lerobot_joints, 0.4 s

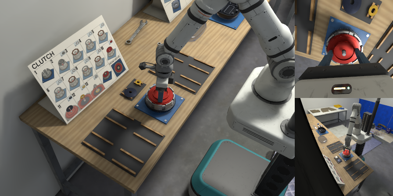R joints -31 33 119 -1 27 4, 473 237 78, 1 1 -100, 46 -89 0, 73. Torso joints 591. Base. Camera 42 1013 1118, 34 -53 -77, -83 -56 2
{"j1.pos": -31.0, "j2.pos": 32.6, "j3.pos": 119.0, "j4.pos": -1.2, "j5.pos": 26.8, "j6.pos": 4.4, "grip.pos": 67, "t1.pos": 591.4, "forward.pos": 0.0, "left.pos": 0.0, "turn_left.pos": 0.0}

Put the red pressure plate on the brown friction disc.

{"j1.pos": -30.9, "j2.pos": 32.7, "j3.pos": 119.0, "j4.pos": -0.7, "j5.pos": 26.7, "j6.pos": 3.9, "grip.pos": 73, "t1.pos": 591.2, "forward.pos": -0.1, "left.pos": 0.0, "turn_left.pos": 0.0}
